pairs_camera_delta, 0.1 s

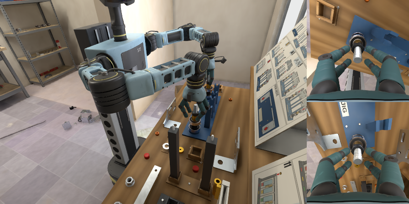R 167 50 668, 10 83 55, 82 24 -52, 33, tips 18 -25 131, 19 25 131, -19 24 131, -19 -24 131. L 294 -118 898, 9 83 55, -8 56 -82, 34, tips 18 25 131, 19 -25 132, -19 -24 131, -19 24 131. Base. Camera 543, -10 -83 -55

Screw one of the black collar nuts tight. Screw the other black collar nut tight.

R: position x=+11 y=+0 z=-3 rotation rx=-3.4 ry=-29.9 rz=-19.7 grip=-1 thumb thumb_x=+0 thumb_y=+0 thumb_z=+0 index index_x=+0 index_y=+0 index_z=+0 middle middle_x=+0 middle_y=+0 middle_z=+0 ring ring_x=+0 ring_y=+0 ring_z=+0 | L: position x=+3 y=+6 z=-10 rotation rx=-3.8 ry=-29.6 rz=-20.2 thumb thumb_x=+0 thumb_y=+0 thumb_z=+0 index index_x=+0 index_y=+0 index_z=+0 middle middle_x=+0 middle_y=+0 middle_z=+0 ring ring_x=+0 ring_y=+0 ring_z=+0
